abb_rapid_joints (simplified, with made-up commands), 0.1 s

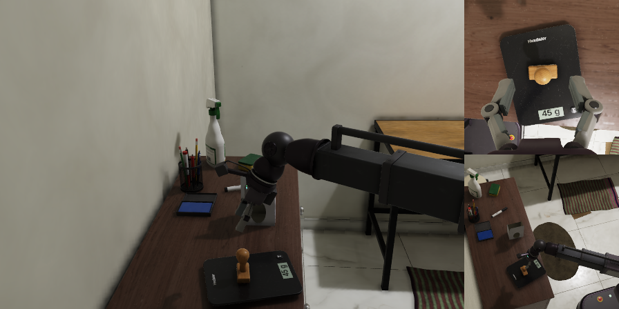R joints -58 112 114 18 -69 -43, 413 687 174, -5 46 -89, 99 13 0, 56. Torso joints 698. Camera -427 582 691, 91 13 -38, 12 -99 -4
MoveAbsJ [-58.0,111.7,113.9,17.9,-69.1,-42.8], v10, fine, tool0;
g_MoveTo 56.2;
Set_torso [697.9];

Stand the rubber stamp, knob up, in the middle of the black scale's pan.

Stop;
